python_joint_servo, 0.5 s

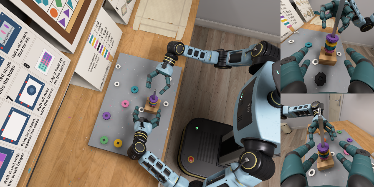R joints 20 19 -13 106 79 -75 41, 501 -39 179, 22 90 -38, 97 -23 0, 59, tips 19 -38 131, 19 38 131, -19 33 130, -19 -32 130. L joints 35 37 -35 85 110 -71 26, 507 74 131, 0 -92 -38, -99 -6 14, 94, tips 19 55 131, 19 -55 131, -19 -55 131, -19 55 131. Torso joints 685. Base. Camera 463 433 1264, 9 -37 -93, -97 -26 1
right.servo_j([0.345, 0.327, -0.226, 1.842, 1.372, -1.314, 0.712])
right.gripper.move(0.059)
right.move_thumb(0.019, -0.038, 0.131)
right.move_index(0.019, 0.038, 0.131)
right.move_middle(-0.019, 0.033, 0.130)
right.move_ring(-0.019, -0.032, 0.130)
left.servo_j([0.605, 0.637, -0.616, 1.489, 1.923, -1.231, 0.451])
left.gripper.move(0.094)
left.move_thumb(0.019, 0.055, 0.131)
left.move_index(0.019, -0.055, 0.131)
left.move_middle(-0.019, -0.055, 0.131)
left.move_ring(-0.019, 0.055, 0.131)
torso.move(0.685)
base.move(0.000, 0.000, 0.000)

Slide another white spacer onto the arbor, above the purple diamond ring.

right.servo_j([0.386, 0.329, -0.135, 1.648, 1.219, -1.107, 0.747])
right.gripper.move(0.060)
right.move_middle(-0.019, 0.038, 0.131)
right.move_ring(-0.019, -0.038, 0.131)
left.servo_j([0.667, 0.549, -0.662, 1.368, 1.919, -1.309, 0.379])
left.move_thumb(0.019, 0.055, 0.132)
left.move_index(0.019, -0.056, 0.131)
left.move_ring(-0.019, 0.054, 0.131)
